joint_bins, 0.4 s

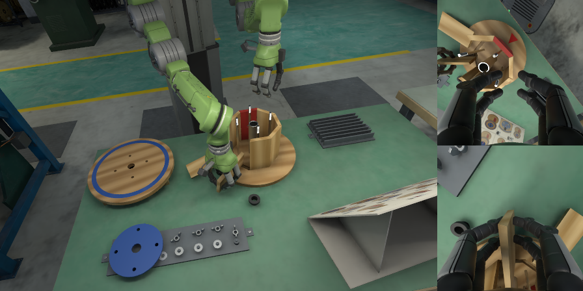R joints -4 16 34 36 147 105 -58, 583 -161 42, -1 0 -100, -88 -48 0, 6, tips 19 -12 144, 18 10 143, -18 11 144, -18 -11 144. L joints -19 -18 79 57 105 165 62, 460 68 240, 0 0 -100, -47 88 0, 25, tips 19 20 146, 18 -21 146, -18 -21 146, -18 21 146. Torso joints 804. Base. Camera 1041 -330 660, -68 25 -68, 42 90 -9

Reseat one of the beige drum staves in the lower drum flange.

129 128 130 128 127 130 126 0 128 130 126 128 125 124 128 125 124 128 131 125 127 127 132 126 129 127 124 52 128 128 128 128 128 128 128 128 128 128 128 128 128 128 128 128
